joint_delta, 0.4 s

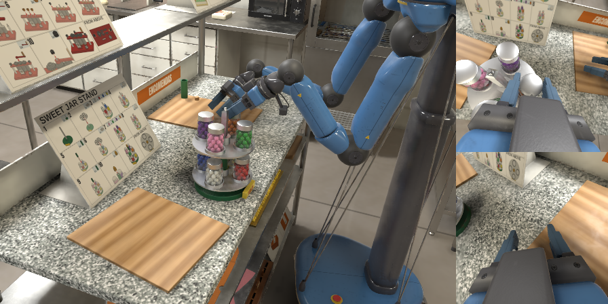R joints 0 12 100 28 -70 -34, 638 -119 954, 63 44 -64, 57 -82 0, 62. L joints 2 9 135 12 -97 -10, 548 184 1090, 72 -18 -67, -26 -97 -1, 47. Torso joints 695. Base. Camera 459 1378 1623, 7 -87 -50, -99 -11 4

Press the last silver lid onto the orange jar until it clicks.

R500500501500499500500 L504508500507485501514 B500500500
